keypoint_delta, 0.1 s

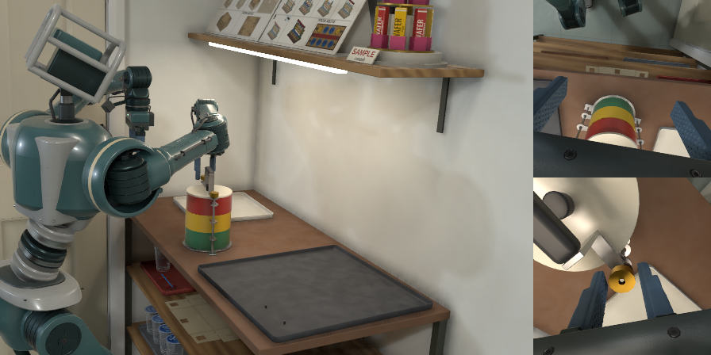R -162 534 2000, 2 100 -1, -98 2 19, 33. L -339 429 1823, -1 100 0, -34 0 94, 110. Base. Camera 725, 1 26 97, 100 -5 0

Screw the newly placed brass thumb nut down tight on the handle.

R500500500468501506533499494 L500500500 B500500500
